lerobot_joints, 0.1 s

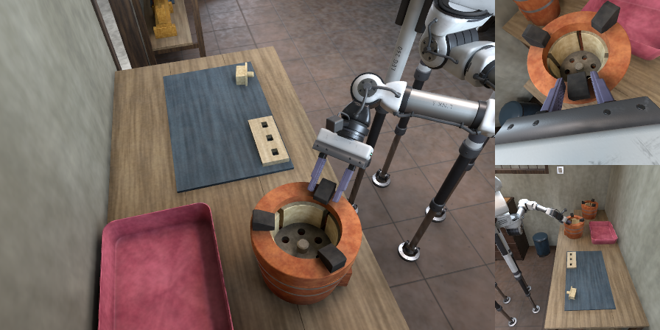R joints -65 97 85 134 130 84 -85, 748 21 211, 73 17 -66, 22 -98 0, 46. Torso joints 595. Base. Camera 1158 250 834, -43 -49 -76, -71 70 -5
{"j1.pos": -64.7, "j2.pos": 96.6, "j3.pos": 84.9, "j4.pos": 133.8, "j5.pos": 130.3, "j6.pos": 83.6, "j7.pos": -85.4, "grip.pos": 42, "t1.pos": 594.7, "forward.pos": 0.0, "left.pos": 0.0, "turn_left.pos": 0.0}

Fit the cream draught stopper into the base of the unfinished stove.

{"j1.pos": -64.7, "j2.pos": 98.8, "j3.pos": 81.5, "j4.pos": 133.5, "j5.pos": 126.3, "j6.pos": 84.1, "j7.pos": -84.6, "grip.pos": 42, "t1.pos": 593.4, "forward.pos": 0.0, "left.pos": 0.0, "turn_left.pos": 0.0}
